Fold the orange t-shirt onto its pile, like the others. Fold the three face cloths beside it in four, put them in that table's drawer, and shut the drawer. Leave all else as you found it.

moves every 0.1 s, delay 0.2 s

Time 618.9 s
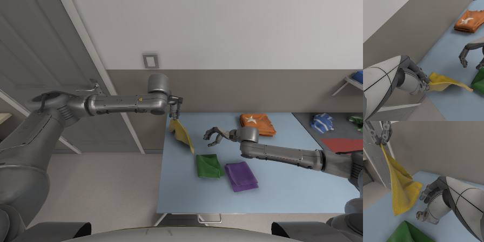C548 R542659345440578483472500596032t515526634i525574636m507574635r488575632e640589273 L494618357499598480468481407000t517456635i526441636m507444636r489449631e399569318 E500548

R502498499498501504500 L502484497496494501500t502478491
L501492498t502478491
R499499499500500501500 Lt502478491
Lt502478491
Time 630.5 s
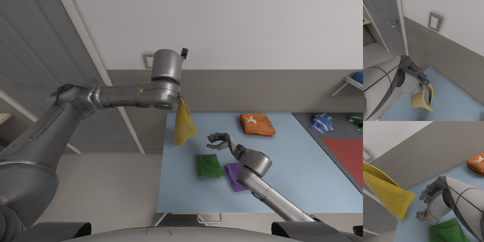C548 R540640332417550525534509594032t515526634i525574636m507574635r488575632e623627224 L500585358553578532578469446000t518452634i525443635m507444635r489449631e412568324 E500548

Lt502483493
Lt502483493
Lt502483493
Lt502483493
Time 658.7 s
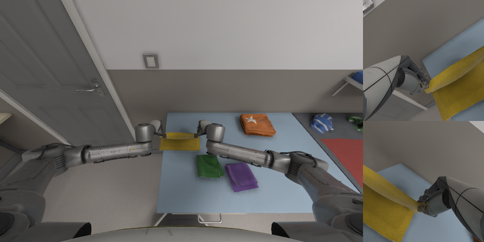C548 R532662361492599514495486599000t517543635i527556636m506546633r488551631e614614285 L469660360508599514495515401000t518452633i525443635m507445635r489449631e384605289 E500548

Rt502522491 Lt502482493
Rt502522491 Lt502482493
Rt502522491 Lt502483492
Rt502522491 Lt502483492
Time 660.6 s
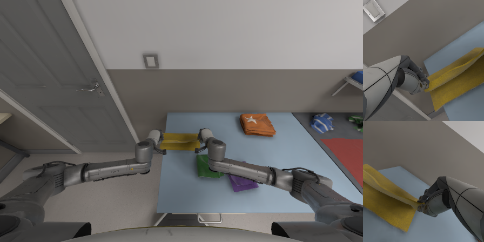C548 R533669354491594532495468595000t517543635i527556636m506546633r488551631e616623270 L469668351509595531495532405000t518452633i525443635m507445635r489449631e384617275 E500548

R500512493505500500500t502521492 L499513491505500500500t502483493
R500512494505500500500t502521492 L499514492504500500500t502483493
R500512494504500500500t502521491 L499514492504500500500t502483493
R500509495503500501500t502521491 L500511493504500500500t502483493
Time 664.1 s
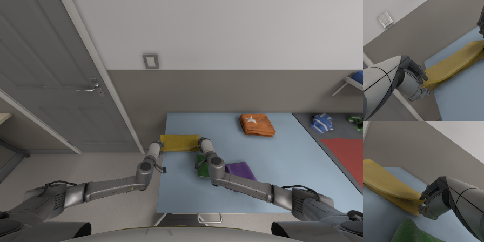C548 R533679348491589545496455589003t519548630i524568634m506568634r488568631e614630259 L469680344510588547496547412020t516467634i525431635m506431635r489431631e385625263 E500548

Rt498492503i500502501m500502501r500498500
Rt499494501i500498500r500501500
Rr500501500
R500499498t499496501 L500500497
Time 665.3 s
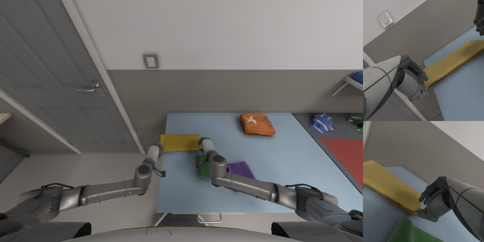C548 R534675345491592538495462592020t516533634i525568635m506569635r488570632e616627260 L468678337509589544495545411020t516467634i525431635m506431635r489431631e383624261 E500548

R502485499496498500500 L498485498497502500500
R502486498496499499500 L498486499497501500500e492489509
R502489498497499499500 L497488499497501501500e494490509
R501493499498499500500 L498492499
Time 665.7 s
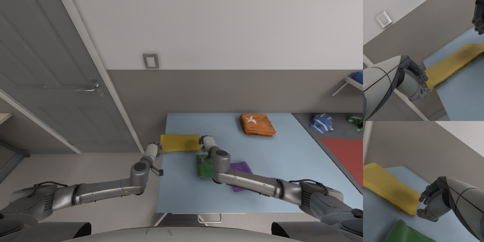C548 R534670344490595530492469595020t516533634i525568635m506569635r488570632e620624263 L467673336510591539493540409020t516467634i525431635m506431635r489431631e380621261 E500548

hold
hold
R501499499i500501500 L500499500500501500500t500501500i500499500m500499500r500499500
R504496497499499500500t499496499i500504500m500503500r500504500 L497499502501504500500t499505500i500496500m500496500r500495500
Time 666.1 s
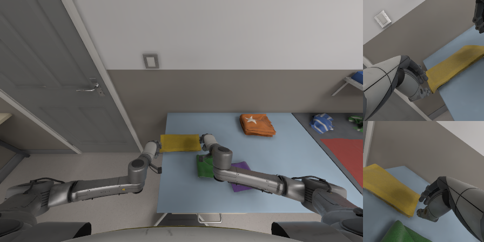C548 R535667343491596527491472596020t516533634i525568635m506569635r488570632e621621265 L467670336510593536492537408020t516467634i525431635m506431635r489431631e378618263 E500548

R507492494498497500500t499495499i500505500m500505500r500505500 L492500503502507500500t499508500i500492500m500492500r500492500
R511489490497496500500t499496500e518482502 L488501505503511499500
R515487488496495500500 L485501507503514499500m500496500
R516486487495495501500 L485501508503516499500
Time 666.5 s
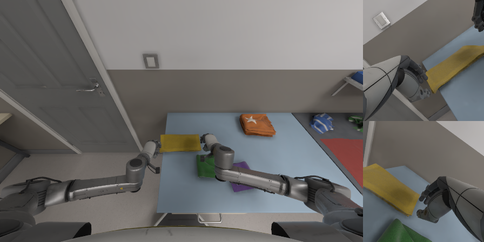C548 R537665341490596525488474596027t515529634i525572635m506573635r488573632e625617265 L465670337513592537485539409031t515473634i525426635m506426635r489425631e373614263 E500548

R516487487495495501500 L486502508504516499500
R516488487495494500500 L488502507504516499500
R516488487495494500500 L490502507503516500500e493492495
R516490488496495500500 L494502508503516499500e498502491
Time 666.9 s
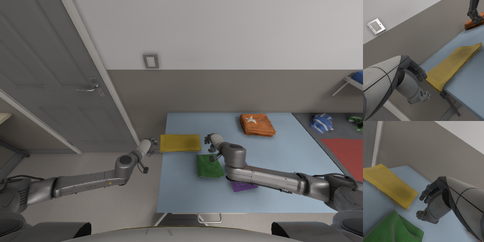C548 R543660337488597519483479596030t515528634i525573635m506574635r488575632e633610264 L460671340521590538468543416036t514475634i525423635m506423635r489423631e368607261 E500548

R516491488496495500500 L498503509503516499500e509523478
R516492488496495500500 L498505509503516499500e526548460
R516492488497496501500 L496506508502515498500e539557457
R517494488497496500500 L494508507502515498500e541548472
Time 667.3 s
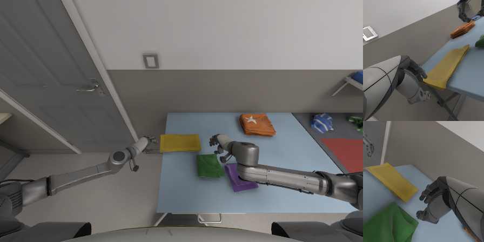C548 R550655331487599511474486595030t515528634i525573635m506574635r488575632e643596261 L458672344531588536447547429036t514475634i525423635m506423635r489423631e370615252 E500548

R517494488497496500500 L498506508503515497500e533531494
R517494489498496500500 L500506510503515497500e524518510
R516495489498496500500 L500507511502516498500e519510520
R516495488497496500500 L500507511502516498500e516506525
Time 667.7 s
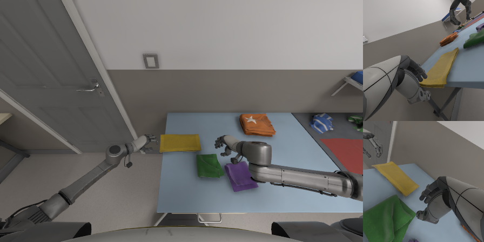C548 R556653327486599506469490594030t515528634i525573635m506574635r488575632e647588258 L456675348540586531436551442036t514475634i525423635m506423635r489423631e382628245 E500548

R516495487497496500500 L500508510502515498500e514502528
R516495487497496500500 L501508509502515498500
R516495487497496500500 L501507509502516498500
R516495487497496500500 L501508509502516498500
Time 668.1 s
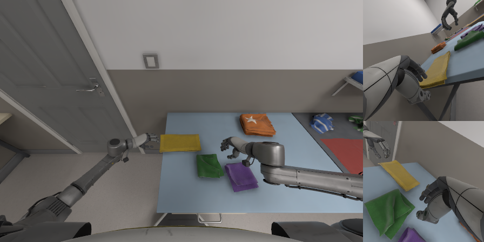C548 R563651322486599502463493593030t515528634i525573635m506574635r488575632e652577253 L457678352550583524427555460036t514475634i525423635m506423635r489423631e389631254 E500548

R515495486498496500500 L502508508502515498500
R515495485498496499500 L506508508501515498500
R515495485497495499500 L510507508501515498500
R511497488 L516504506500512498500
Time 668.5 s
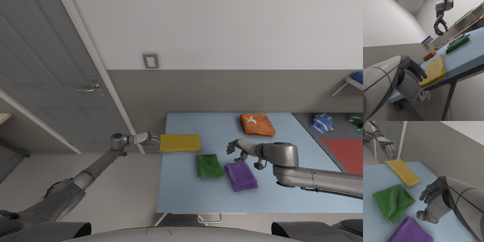C548 R570650316486599497458496591030t515528634i525573635m506574635r488575632e655567248 L458682355557581514422559480036t514475634i525423635m506423635r489423631e395630268 E500548

R506498493499498499500 L520502503500507499500
R502499496 L519500500500503500500
R500499497 L516499499
L509499499
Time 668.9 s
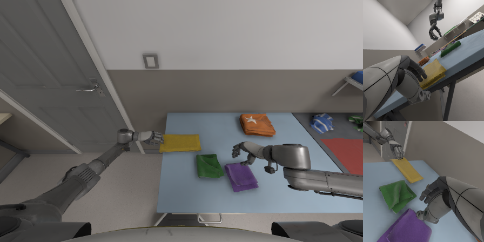C548 R575648311488599494453499588030t515528634i525573635m506574635r488575632e656559245 L465685357562578504422562494036t514475634i525423635m506423635r489423631e405628281 E500548

hold
L500499499
hold
hold
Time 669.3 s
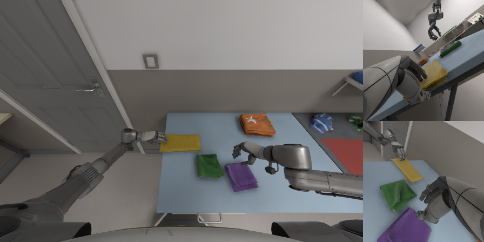C548 R575649311488599494453500588030t515528634i525573635m506574635r488575632e656559245 L469684358562579504421562494036t514475634i525423635m506423635r489423631e406628281 E500548

hold
hold
R498499499 L499499499
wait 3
Lt500498500i500503500m500503500r500503500
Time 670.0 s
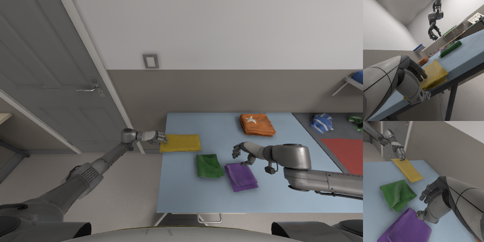C548 R575648311488599494453500588030t515528634i525573635m506574635r488575632e656559245 L469684358562579504421562494035t514475634i525423635m506424635r489423631e406628281 E500548

L500498499t501496500i500505500m500505500r500505500
Lm500505500
L500498499t501497500i500505500m500505500r500505500
L500498499t500497501i500505500m500505500r500505500
L500498499i500505500m500505500r500505500
L500498499t501497500i500505500m500505500r500505500
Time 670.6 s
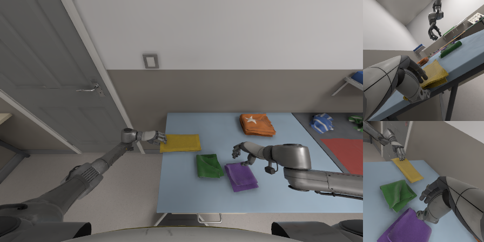C548 R575648311488599494453500588030t515528634i525573635m506574635r488575632e656559245 L469684358561579504421562494025t515471634i525430635m506430635r489430631e406628281 E500548

L500498499t501495500i500505500m500505500r500505500
L500498499t501494500i500506500m500506500r500505500
Li500506500m500506500r500505500
L500499499t501495500i500506500m500506500r500505500
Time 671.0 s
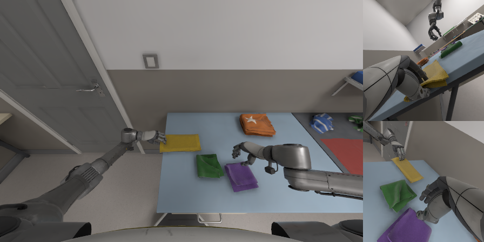C548 R575648311488599494453500588030t515528634i525573635m506574635r488575632e656559245 L469683358562579504421562494016t516467634i525435636m506435636r489435631e406628281 E500548

Lt501494499i499507499m500507499r500505500
Lt501494500i499508499m500507499r500505500
Lt501493500i499508499m500508499r500505500
Lt501497499i499506499m500503498r500506500
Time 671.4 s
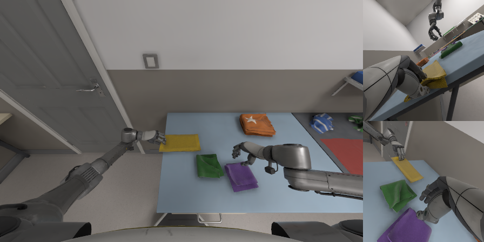C548 R575649311488599494453500588030t515528634i525573635m506574635r488575632e656559245 L470683358562579504422562494008t516464635i525440636m507440637r489442632e406628281 E500548

Lt502487496i498509497m499507497r500506500
Lt503478493i497513495m499510496
Lt503473491i497516494m499512496
Lt503474491
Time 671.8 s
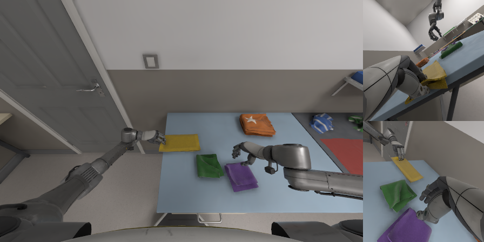C548 R575649311488599494453500588030t515528634i525573635m506574635r488575632e656559245 L470683358562579504422562495005t516464635i525442637m507441637r488447632e405628281 E500548

Lt503474491
Lt503474491
L500501499500500501500t503474491
L500497499499501504500t503474491
L502491499499501508500t503474491
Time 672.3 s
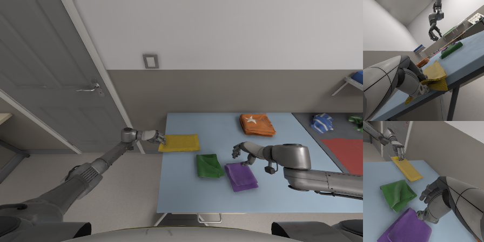C548 R575649311488599494453500588030t515528634i525573635m506574635r488575632e656559245 L469683358562579504422562495003t516463635i527444636m507442638r488447633e405628281 E500548

L504485500499501512500t503475491
L506479499499501514500t503474491
R500499498 L508477499500501515500t503474491
L511478499500501515500t503474491
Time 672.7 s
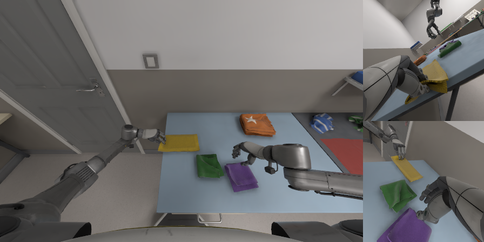C548 R575648311488599494453500588030t515528634i525573635m506574635r488575632e656559245 L470680358553585502415553495003t516462635i527444636m507442638r489448632e401625281 E500548

L517480500499500514500t503474491m499510495
L523481500499500514500t503474491
L526482500499500514500t503473491
L527483500499500514500t503473491
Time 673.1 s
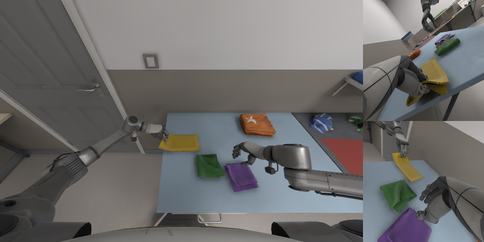C548 R575648311488599494453500588030t515528634i525573635m506574635r488575632e656559245 L476671358530595501405530495003t516463636i527445636m506443637r489448632e394614290 E500548

L526484500499500513500t503473490
L526485500499500513500t503473490m500511495e518480529
L526488500499500512500t503473490e522482528
L527491500500500512500t503473490
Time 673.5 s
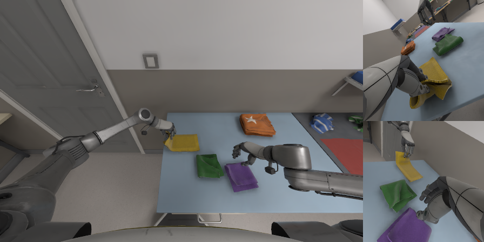C548 R575649311488599494453500588030t515528634i525573635m506574635r488575632e656559245 L485665358512599500401512495003t516463636i527445636m506443637r489448632e396606299 E500548

L527493500500500513500t503473490i495514494
L527495499499500513500t503473490
L523496499499500510500t503472490
L516497499500500507500t503472490
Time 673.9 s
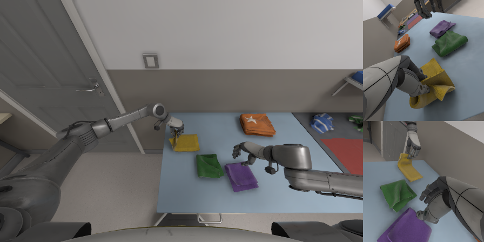C548 R575648311488599494453500588030t515528634i525573635m506574635r488575632e656558245 L497661358491600499401491495002t516463636i526445636m508444637r489448632e410596313 E500548

L507498499500500504500t503472490
Lt503472490
Lt503472490
Lt503472490
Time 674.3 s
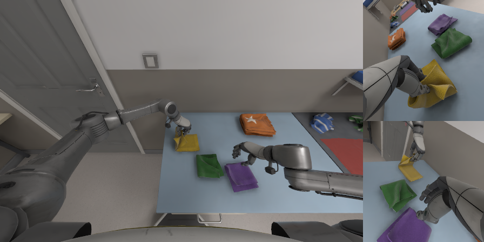C548 R574648311488599494453500588030t515528634i525573635m506574635r488575632e656558245 L502660358482598498402482495002t516463636i526445636m508444637r489448632e415593317 E500548

Lt503472490
Lt503472490
Lt503472490
L500500499t503472490
L505500499500500502500t503472490
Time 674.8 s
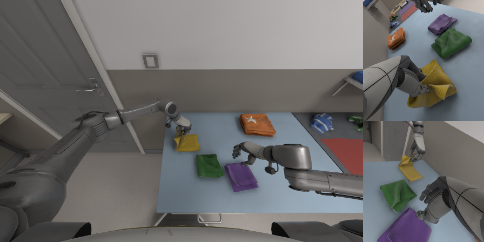C548 R575648311488599494453500588030t515528634i525573635m506574635r488575632e656558245 L503660358482598498402482495002t516463636i526445636m508444637r489448632e415593317 E500548

L510500500500500505500t503472490
L517501500500501508500t503472490
L521502500500500509500t503472490
L522504499501500510500t503472490
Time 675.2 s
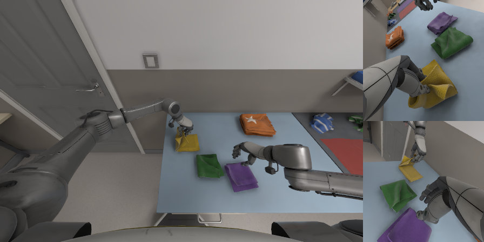C548 R575648311488599494453500588030t515528634i525573635m506574635r488575632e656558245 L506661359477597498403477495002t516463636i525445636m508444637r489448632e419592318 E500548

L520506499501500510500t503472490
L518509499500500509500t503472490
L517511500500500509500t503472490
L516514499500500509500t504472490
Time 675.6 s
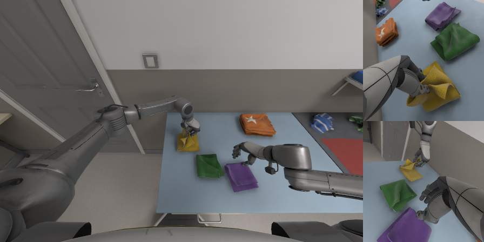C548 R574648311488599494453500588030t515528634i525573635m506574635r488575632e656558245 L515664359462593498408462495002t516463636i525446636m508444637r489448632e437589323 E500548

L517514499500500508500t504472490
L516515499500501507500t504472490
L515514500500501507500t504472490
L511511500501500505500t504472490
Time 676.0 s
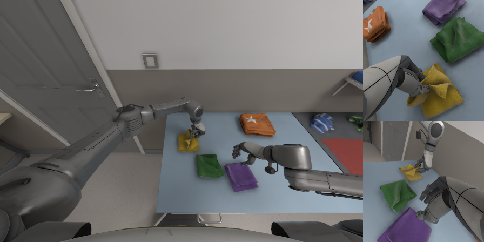C548 R574648311488599494453500588030t515528634i525573635m506574635r488575632e656559245 L522671359451587497413451496002t516464636i525446636m508444637r489448632e453589322 E500548

L508508499501500504500t504472490
L503504499t504472490
Lt504472490
Lt504472490
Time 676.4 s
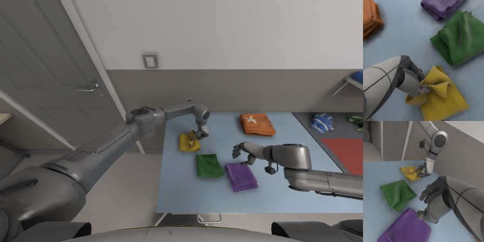C548 R574648311488599494453500588030t515528634i525573635m506574635r488575632e655559245 L525674359446584497416446496002t516464636i525446636m508444637r489448632e462590320 E500548

Lt504472490
Lt504472490
Lt504472490
Lt504472490
L499500498t504472490
L500502498500500501500t504472490
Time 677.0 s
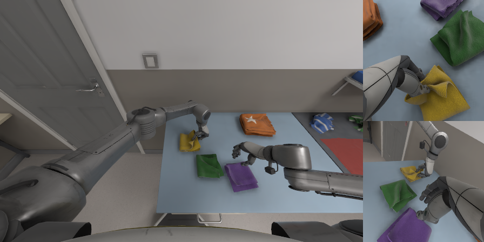C548 R574648311488599494453500588030t515528634i525573635m506574635r488575632e655559245 L525674359446584498416446496002t516464636i525446636m508444637r489448632e463590320 E500548

L501505498500499502500t504472490
L502506498500499502500t504472490
L502506498500500502500t504472490
L501504499t504472490
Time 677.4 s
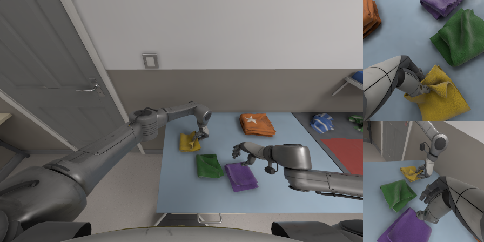C548 R574648311488599494453500588030t515528634i525573635m506574635r488575632e655559245 L526677359444583497417444495002t516464636i525446636m508444637r489448632e466591319 E500548

Lt504472490
Lt504472490
Lt504472490
Lt503472490r500500499
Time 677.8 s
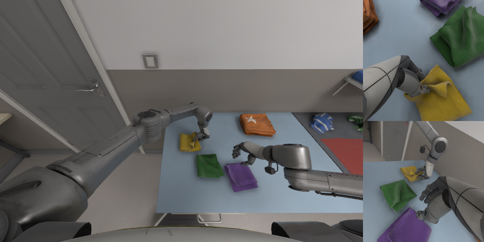C548 R574648311488599494453500588030t515528634i525573635m506574635r488575632e655559245 L526678359443582497418443496002t516464636i525446636m508444637r489448632e469591318 E500548

Lt502480493i498506497m498504496r500495500
Lt500494497i500491501m499493499r500485501
Lt499504498i500485500m499486500r500484500
Lt499507499i500483501m500487499r500490499
Lt499509499i499488498m499489498r500493499
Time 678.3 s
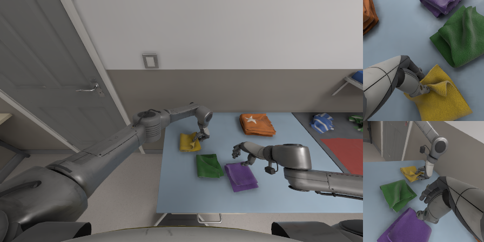C548 R574648311488599494453500588030t515528634i525573635m506574635r488575632e655559245 L526678359443582497418443496006t516462635i525440636m507439636r489439632e469591318 E500548

Lt499505500i499496499m500496499
Lt500501500m500499500
Li500501500m500501501
Li500501500m500501500r500499500
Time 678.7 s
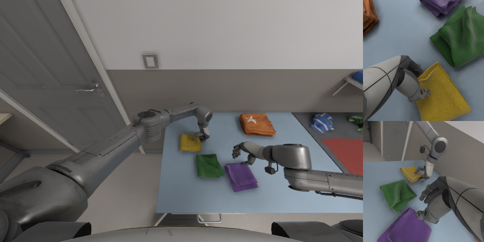C548 R574648311488599494453500588030t515528634i525573635m506574635r488575632e655559245 L526678359443582497418443496026t515470634i525428635m506428635r488430631e469591318 E500548

Lm500501500
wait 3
L501498497
L505498495
L508498494
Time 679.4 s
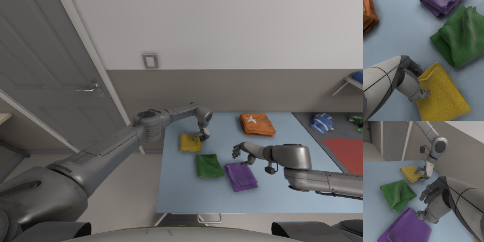C548 R574648311488599494453500588030t515528634i525573635m506574635r488575632e655559245 L526678359443582497418443496024t515470634i524429635m506429635r488429631e469591318 E500548

L510498492
L510497491
L510497490500500499500
L509497491500500498500
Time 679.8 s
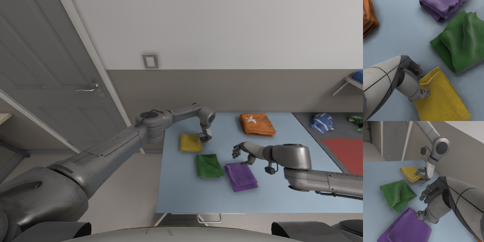C548 R574648311488599494453500588030t515528634i525573635m506574635r488575632e655559245 L531677356443582497418443496024t515470634i524429635m506430635r488429631e472591317 E500548

L510498491500500498500
L510497492500500497500
L510496493500500497500
L510494494501500497500
